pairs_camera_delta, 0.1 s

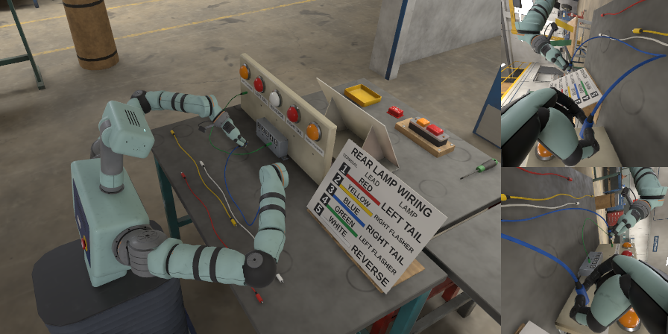R 99 60 1352, 50 44 75, -49 -57 66, 2, tips 15 28 91, 15 48 92, 5 37 53. L -23 -82 1518, 56 50 66, -48 -45 75, 2, tips 15 -28 90, 16 -48 92, 5 -38 53. Base. Camera 1089, -1 -76 -65

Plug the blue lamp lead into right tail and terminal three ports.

R: position x=+0 y=-4 z=+5 rotation rx=-0.4 ry=+0.0 rz=+0.0 grip=-2 thumb thumb_x=+1 thumb_y=+5 thumb_z=-2 index index_x=+1 index_y=-5 index_z=-2 middle middle_x=+0 middle_y=+0 middle_z=+0 | L: position x=+0 y=-2 z=+7 rotation rx=-0.4 ry=+0.0 rz=+0.0 grip=-2 thumb thumb_x=+1 thumb_y=-5 thumb_z=-2 index index_x=+1 index_y=+5 index_z=-3 middle middle_x=+0 middle_y=+0 middle_z=+0 | base forward=+20 left=+43 turn_left=-0.2
